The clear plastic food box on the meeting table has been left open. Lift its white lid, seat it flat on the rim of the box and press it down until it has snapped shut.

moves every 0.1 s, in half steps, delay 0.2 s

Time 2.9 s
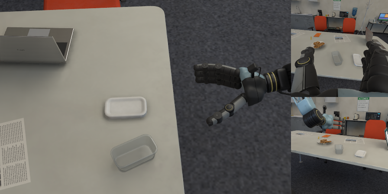C552 R540726428402518490490499599152t500408676i530590678m500590678r470590678e617618369

hold
Ri500503499r500503499
Ri500513494r500513494
Ri500520490r500520490
Ri500528483r500528483
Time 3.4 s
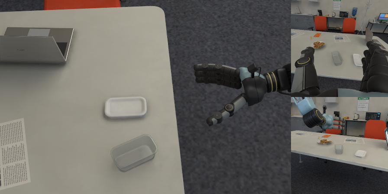C552 R540726428402518490490499599152t500408676i530594677m500590678r470594677e617618369

Ri500522485r500522485
Ri500512491r500512491
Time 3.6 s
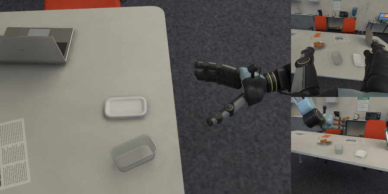C552 R540726428402518490490499599152t500408676i530606671m500590678r470606671e617618369

Ri500506495r500506495
Ri500503497r500503497
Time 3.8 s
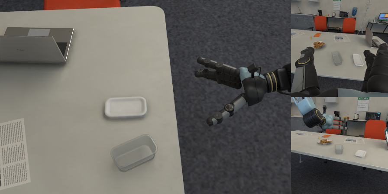C552 R540726428402518490490499599152t500407676i530621661m500590678r470621661e617618369

hold
R494502505500500497500t500504500m500497500
R484506512501500494500t500507500m500493500
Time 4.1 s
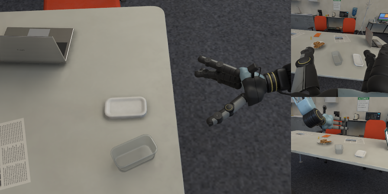C552 R540726428402518490490499599152t500407676i530623658m500590678r470623658e617618369

R466516524500500487500t500510500m500490500
R445524541501502479500t500510500m500490500
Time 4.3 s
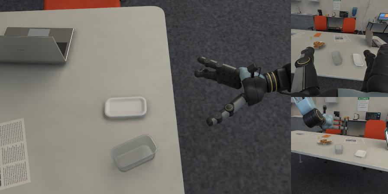C552 R540726428402520490490499599152t500410676i530621660m500588678r470621660e616618370

R428532551503502472500t500510499m500490499
R419538556504502469500t500508499m500490499
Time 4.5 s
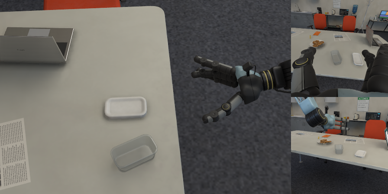C552 R537728430403523490489500599145t500414676i530621660m500583679r470621660e614618370

R417542560504504466500t500507500m500496500
R419544562504504466500t500506500m500496500
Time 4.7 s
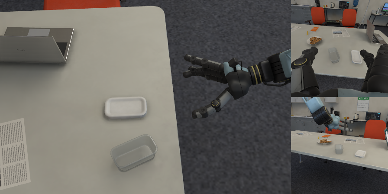C552 R529731436406532490490500599132t500421676i530621660m500576679r470621660e607618372

R419548559504504466500t500499501i500503497m500492501r500503497
R421554558506504465500t500509502i500500499m500475501r500500499
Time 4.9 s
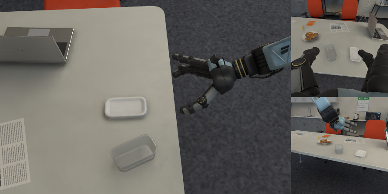C552 R521737443410543491490501600123t500425676i530621660m500571678r470621660e599620374

R422556556506504465500t500499500i500504497m500500499r500504497
R424560555504504466500t500502499m500507499
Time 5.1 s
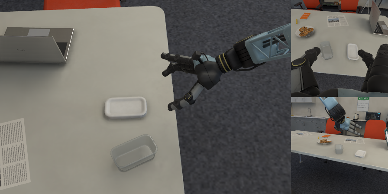C552 R510744451418557492491501600117t500426677i530621661m500566679r470621661e585624377

R425564554504504466500t500501498i500505496m500511499r500505496e388548510
R427568553506504465500t500501499i500505496m500505500r500505496
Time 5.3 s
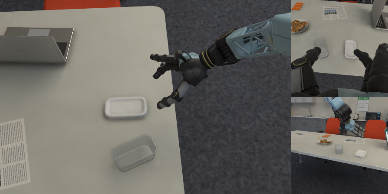C552 R504748455424564493492501600103t500429677i530619662m500556679r470619662e580626378

R427570550506504465500i500502498r500503498
R433574548504504466500
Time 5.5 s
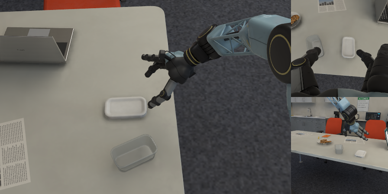C552 R496756461432573494493502600115t500429676i530622659m500567678r470622659e569632379

R439576545505504468500i500502498
R444574539506502469500
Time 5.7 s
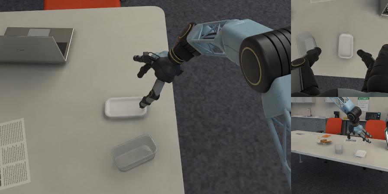C552 R487765468444583495494502600115t500430676i530623659m500568678r470624658e551644381

R457560529504502476500
R472542519503502485500
